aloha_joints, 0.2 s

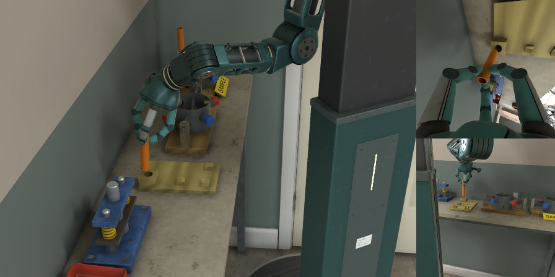R joints -99 8 93 -45 -69 -96, 87 471 141, 1 42 -91, -89 -42 -20, 15, tips 0 -15 151, 14 8 151, -13 8 151. Torso joints 835. Base. Camera -1032 758 812, 80 -32 -51, -39 -92 -3
[-1.734, 0.148, 1.627, -0.793, -1.196, -1.668, 0.10, 0.000, -0.015, 0.151, 0.014, 0.008, 0.151, -0.013, 0.008, 0.151, 0.835, 0.000, 0.000, 0.000]

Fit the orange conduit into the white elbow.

[-1.714, 0.129, 1.662, -0.789, -1.209, -1.679, 0.10, 0.000, 0.009, 0.136, -0.016, -0.009, 0.128, 0.017, -0.010, 0.127, 0.835, 0.000, 0.000, 0.000]
